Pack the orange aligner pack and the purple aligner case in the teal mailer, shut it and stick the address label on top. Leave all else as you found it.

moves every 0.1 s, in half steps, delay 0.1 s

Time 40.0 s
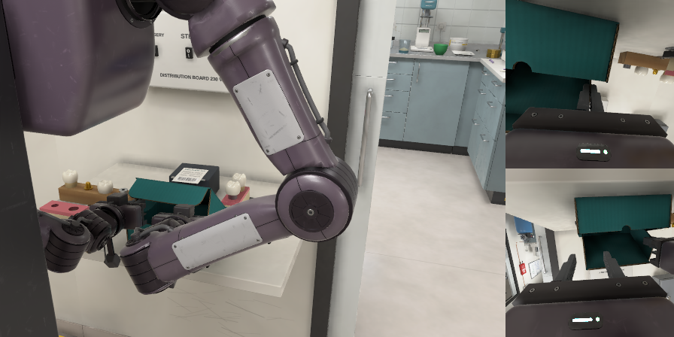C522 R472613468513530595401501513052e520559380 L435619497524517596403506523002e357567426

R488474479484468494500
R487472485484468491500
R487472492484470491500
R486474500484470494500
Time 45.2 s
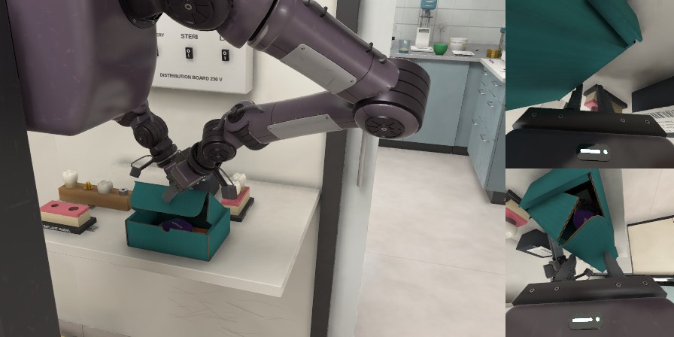C522 R457608486451572549441514421052e547533406 L466630517551586493476522594026e372547482

R504526509523500494500
R504526509520502494500
R503526508514502495500
R501524502
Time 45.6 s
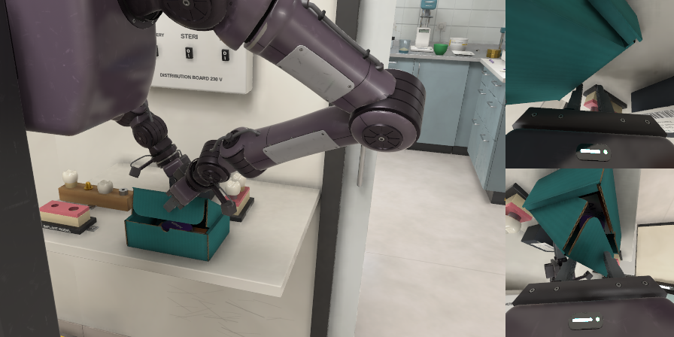C522 R458614487454566559442528424053e545537402 L466630517551586493476523594026e372547482

R501522497499500498500
R499522491488502501500
R498520489482502505500
R500514493486502505500
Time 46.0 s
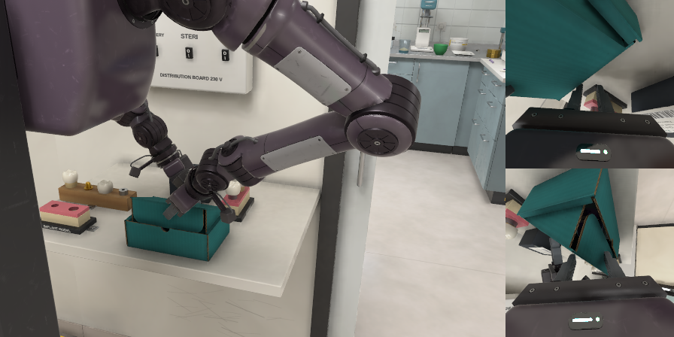C522 R457617486454568557442526423053e544539402 L466630517551586493476523594026e372547482

hold
hold
hold
R502504499497502499500
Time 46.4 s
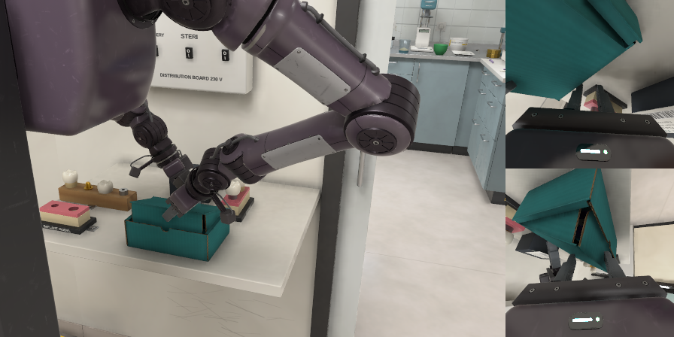C522 R457618486453569555441522422054e544539403 L466630517551586492476523594026e372547482

R501506497493502500505 L499500498500500500504
R498510494482502505500
R496514491472504509500 L498490501504502502500
R497520492471504508500e493500529 L495460511512504506500
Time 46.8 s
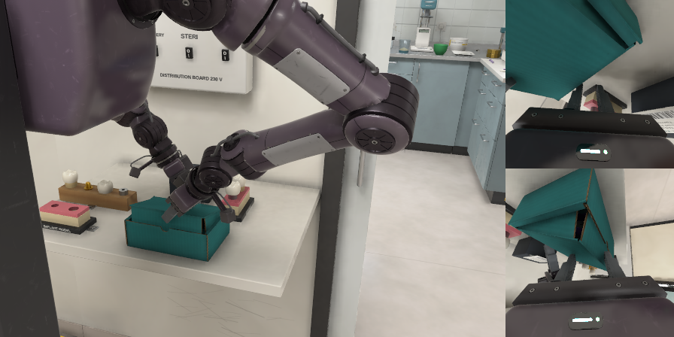C522 R457619485451572549441515421053e544538404 L466630517551586493476522595026e372547482

R496522491476502507500e492502527 L490436521518504509526
R494520485483502504500 L485442525527506511500
R493518483489500502500 L482460520532508515500
R494514487492500503500 L482472520532506515500
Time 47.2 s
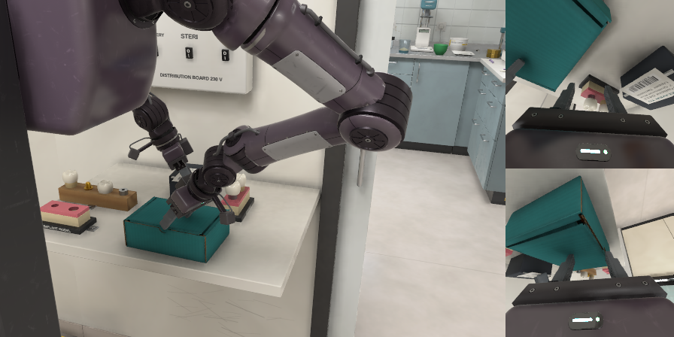C522 R456624483449577539439500421059e543539408 L463619522544590506479504598056e367544484

R498510494 L483480521530506516500
R499508496496500501500 L484486526530508516500
R499502496 L485488527532508515500
R499486496 L484490526532506515500
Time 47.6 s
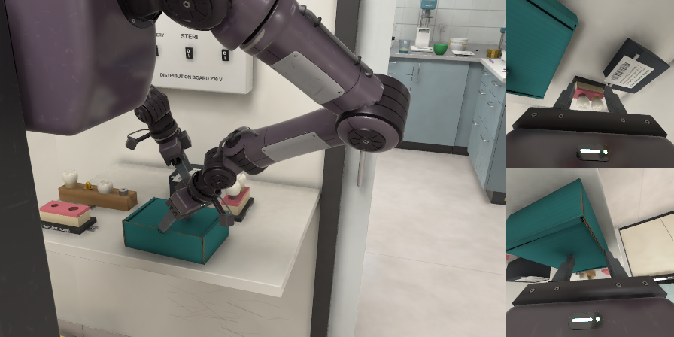C522 R456624482448577537439497421059e542539408 L460615528534591525485479597056e364541486

R509470499499500498460 L483490521533506516500
R536466509501500497460 L486490519533508516500
R563476515499500496460 L488492518532508515500
R573480518498500494500 L490496517532508515500
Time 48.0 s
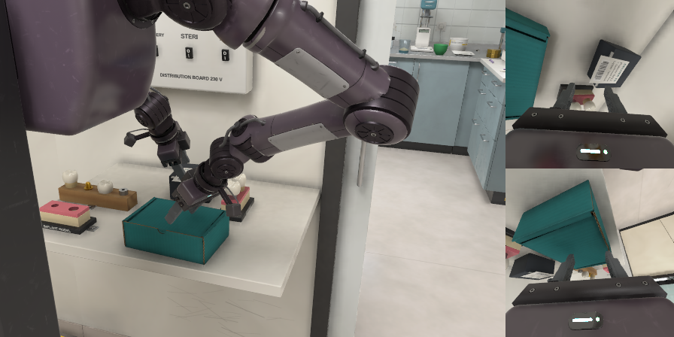C522 R462619483450578536439498421059e545536408 L457613533525585546495454589056e363539487

R573482518497500492460 L490500517532506515500e509478516
R573482518497500492461 L490504514532506515500
R563484515498500494500 L492506513532508515500
R535492505 L492512510532508515500
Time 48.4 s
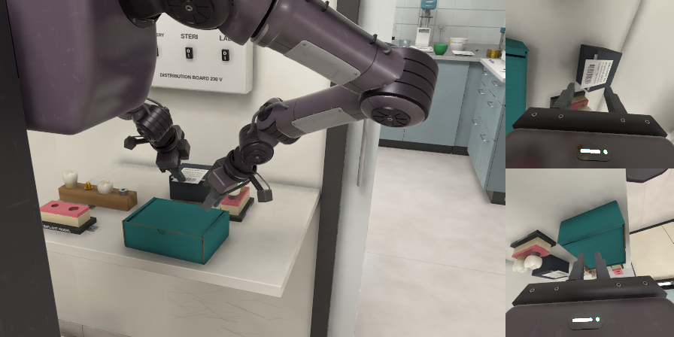C522 R478616487454581535439500421015e549529406 L455614537519574564506434575056e364534490

L492510510528506512500
L495504506516502506500
hold
L496500498500500500500
